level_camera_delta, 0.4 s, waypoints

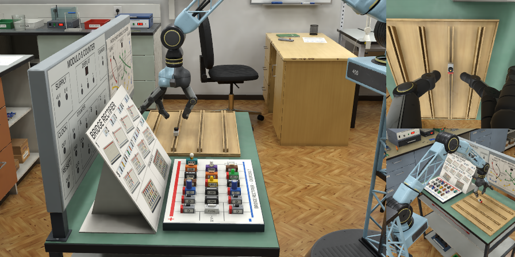R -66 519 1538, 1 100 0, -100 1 9, 45, tips 0 -36 176, 30 125 157, 0 33 178, -30 124 157. Camera 630, 0 35 94, 100 1 0

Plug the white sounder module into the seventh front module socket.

R498534511500496501500t500500499i500499501m500500500r500500500
